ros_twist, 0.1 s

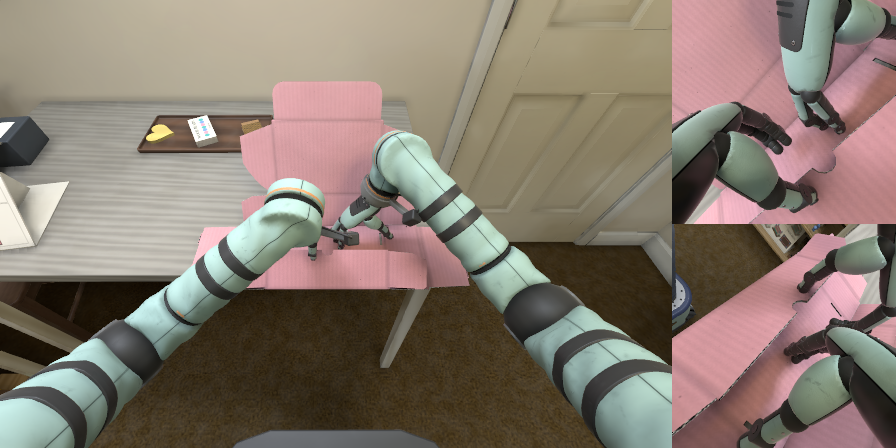R 506 -58 829, 2 -29 -96, -1 96 -29, 81, tips 13 -10 103, 18 89 104, 4 91 105. L 489 41 846, -8 -1 -100, -100 -2 8, 46, tips 13 -9 105, 17 -68 105, 4 -67 105. Base. Head 0 43. Camera 150 -1 1334, 62 0 -79, 0 -100 0

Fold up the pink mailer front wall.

right_twist: {linear: {x: 0.003, y: 0.001, z: -0.001}, angular: {x: 0.00, y: 0.00, z: 0.00}}
right_gripper: {position: 0.081}
right_thumb: {thumb_x: 0.000, thumb_y: 0.000, thumb_z: 0.000}
right_index: {index_x: 0.000, index_y: 0.000, index_z: 0.000}
right_middle: {middle_x: 0.000, middle_y: 0.000, middle_z: 0.000}
left_twist: {linear: {x: -0.085, y: 0.005, z: 0.048}, angular: {x: -0.02, y: 0.44, z: -0.09}}
left_gripper: {position: 0.022}
left_thumb: {thumb_x: 0.000, thumb_y: 0.000, thumb_z: 0.000}
left_index: {index_x: 0.000, index_y: 0.000, index_z: 0.000}
left_middle: {middle_x: 0.000, middle_y: 0.000, middle_z: 0.000}
cmd_vel: {linear: {x: 0.000, y: 0.000}, angular: {z: 0.00}}
head: {pan: 0.00, tilt: 0.00}
